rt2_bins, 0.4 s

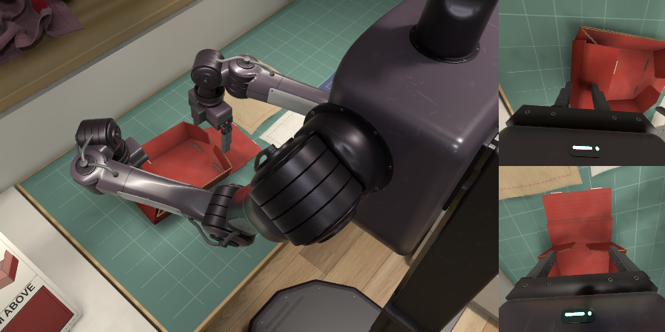R 505 -40 86, 0 0 -100, -99 13 0, 104. L 536 181 71, 0 -22 -98, -11 -97 22, 37. Base. Camera -75 503 979, 39 -47 -79, -74 -67 3

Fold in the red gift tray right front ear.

0 129 130 125 128 128 128 15 128 128 128 128 128 128 171 128 128 128
